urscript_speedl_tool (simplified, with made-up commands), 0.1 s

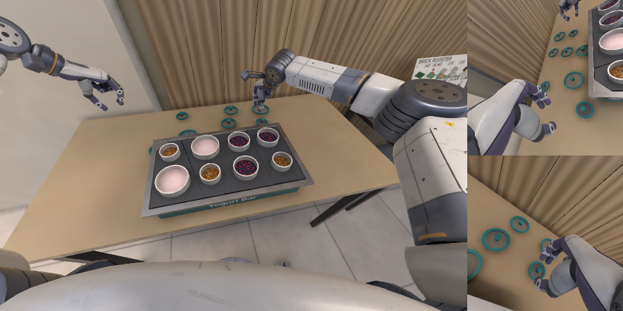R 109 392 592, 0 100 -1, -14 1 99, 33, tips 15 23 124, 24 71 125, 6 71 125, -10 41 66, -21 39 60. L -407 297 461, 0 100 -1, -68 0 -74, 33, tips 15 -22 124, 23 -70 126, 6 -71 125, -10 -40 66, -22 -39 60. Base. Camera 534, 0 78 62, 100 0 0

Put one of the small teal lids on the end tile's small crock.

right: speedl(in_tool([-0.109, 0.106, 0.155, -0.01, 0.01, 0.27]), a=5)
right: rq_move(168)
right: set_thumb([0.000, 0.000, 0.000])
right: set_index([0.000, 0.000, 0.000])
right: set_middle([0.000, 0.000, 0.000])
right: set_ring([0.000, 0.000, 0.000])
right: set_little([0.000, 0.000, 0.000])
left: speedl(in_tool([0.000, 0.000, 0.000, 0.00, 0.00, 0.00]), a=5)
left: rq_move(167)
left: set_thumb([0.000, 0.000, 0.000])
left: set_index([0.000, 0.000, 0.000])
left: set_middle([0.000, 0.000, 0.000])
left: set_ring([0.000, 0.000, 0.000])
left: set_little([0.000, 0.000, 0.000])
set_base([0.000, 0.000, 0.00])
